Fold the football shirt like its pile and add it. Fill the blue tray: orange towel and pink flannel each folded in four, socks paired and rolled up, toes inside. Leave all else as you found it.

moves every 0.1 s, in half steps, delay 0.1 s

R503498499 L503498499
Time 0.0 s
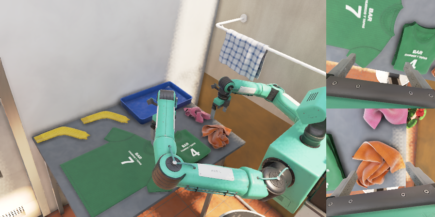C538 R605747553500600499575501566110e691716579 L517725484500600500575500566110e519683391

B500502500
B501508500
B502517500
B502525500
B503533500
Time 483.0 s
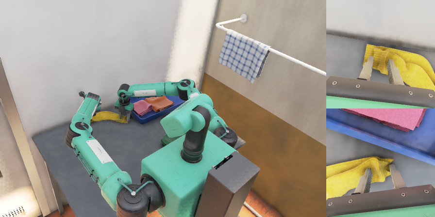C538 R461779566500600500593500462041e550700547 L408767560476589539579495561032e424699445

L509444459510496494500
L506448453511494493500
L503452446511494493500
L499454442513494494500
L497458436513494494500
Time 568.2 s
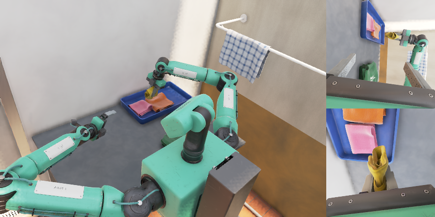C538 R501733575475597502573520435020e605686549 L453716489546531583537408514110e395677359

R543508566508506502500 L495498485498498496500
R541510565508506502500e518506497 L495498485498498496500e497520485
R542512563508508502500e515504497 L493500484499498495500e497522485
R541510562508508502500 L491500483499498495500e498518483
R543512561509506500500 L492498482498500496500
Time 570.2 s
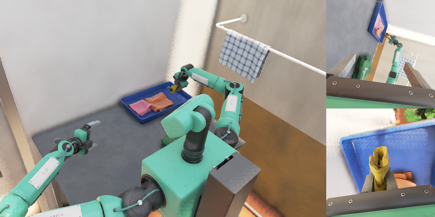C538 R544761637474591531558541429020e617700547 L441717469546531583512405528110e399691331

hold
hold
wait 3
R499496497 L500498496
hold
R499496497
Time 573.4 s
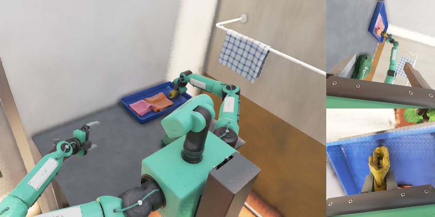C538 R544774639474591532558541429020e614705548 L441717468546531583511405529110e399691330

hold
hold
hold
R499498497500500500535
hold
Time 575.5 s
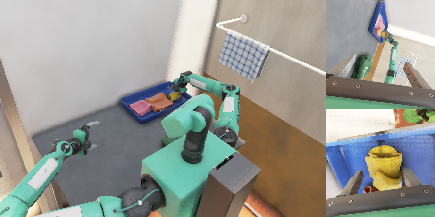C538 R544774638474591531557540429082e614705548 L441717468546531583511405529110e399691330

R503492495
hold
hold
hold
hold
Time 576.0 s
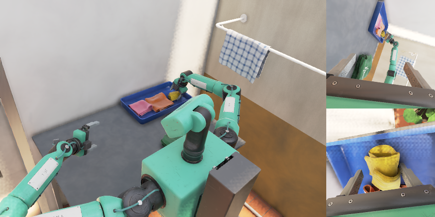C538 R544773638474591531558540429082e615705548 L441717468546531583511405529110e399691330

hold
hold
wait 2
R502492497
R504486493
R505480491
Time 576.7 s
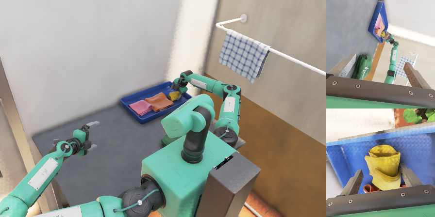C538 R545772638475591531558540429082e615705548 L441717468546531583511405529110e399691330

R508476491
R508476491
R505476491
R506476490
R508474491
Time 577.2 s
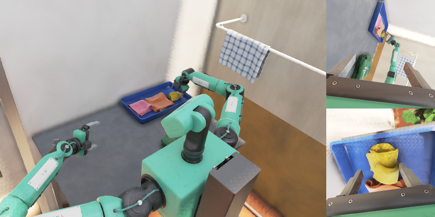C538 R546766635475591531558540429082e619702546 L441717468546531583511405529110e399691330

R508474491
R506476490e507488495
R505478491e504488498
R506480494
R504484493
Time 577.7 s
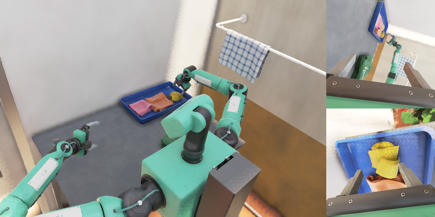C538 R548761634475591531558540429082e622700545 L441717468546531583511405529110e399691330

R504488493
hold
hold
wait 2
R496488486499500497528
R492478474499500495500
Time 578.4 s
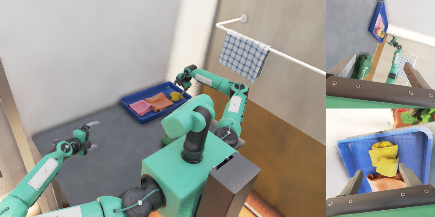C538 R548759633474591531558540429082e623700545 L441717468546531583511405529110e399691330

R486470464498500492500
R480470459495502488500
R474476457499502486500
R471484458506502485500
R468490459507502483500
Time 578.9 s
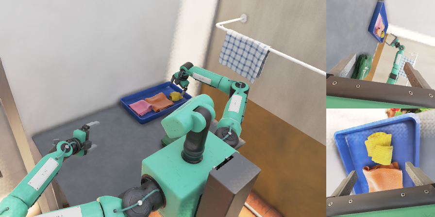C538 R543753623485594531561533428110e622696545 L441717468546531583511405529110e399691330

R466490458507504483500
R464492459507504483500e470480508
R464494459508504486500
R466494462508502486500
R470496467505502487500
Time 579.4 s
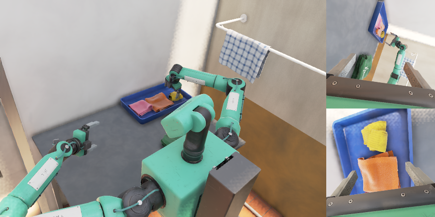C538 R534751613498593537563530428110e616692547 L440717468546531583511405529110e399691330

R474496473503502490500
R481498480503502495500
R491498488502500497500
R498498496
hold
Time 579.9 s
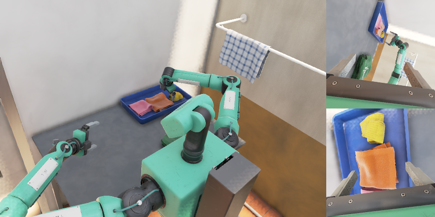C538 R528751607506591541564528428110e610690548 L440717468546531583511405529110e399691330

hold
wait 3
R503500499
hold
hold
hold
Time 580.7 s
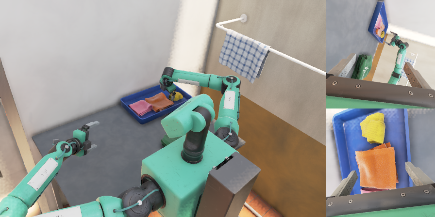C538 R528751607506591541564527429110e610691548 L440717468546531583511405529110e399691330

R509484492499498502500
R518470485498498503500
R530456480497496505500
R536450477497494505500
R540450474496494507500
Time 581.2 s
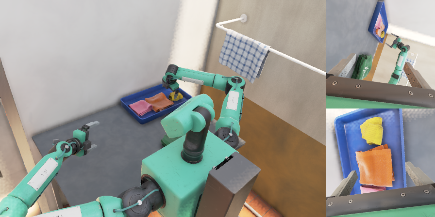C538 R533744604503592539565528430110e616690546 L440717468546531583511405529110e399691330

R543454474496494507500
R544458475497492505500
R546462476497492505500
R549466475497492505500
R552468474497492505500
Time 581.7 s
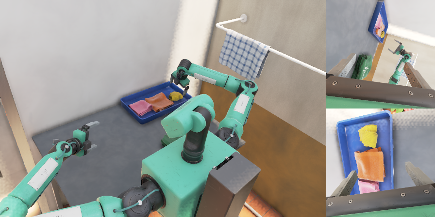C538 R544733598494593537568530434110e631691540 L440717468546531583511405529110e399691330

R553470475495492504500
R555472476494490506500
R559474478496490507500
R561478477495492504500
R558480480496492502500
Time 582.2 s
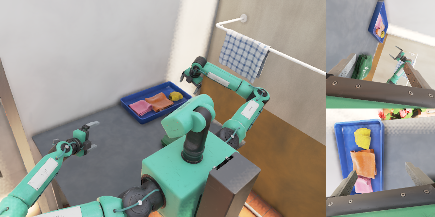C538 R560725592486594532572532439110e645696532 L441717468546531583511405529110e399691330

R549484482496492502500
R538490485498494503500
R529494489
R517496494499500502500
hold
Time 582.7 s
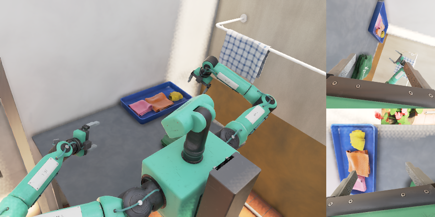C538 R571722588482594530575532442110e654702524 L441717468546531583511405529110e399691330

hold
hold
hold
hold
hold
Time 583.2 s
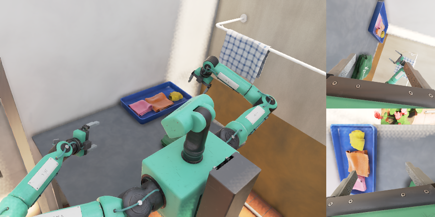C538 R571722588482594529574532441110e654702524 L441717468546531583511405529110e399691330

hold
hold
hold
hold
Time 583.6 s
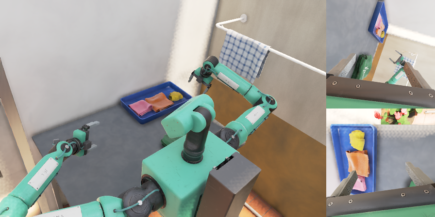C538 R571722588482594529574532441110e654702524 L441717468546531583511405529110e399691330

hold
hold
hold
hold
hold
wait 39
done
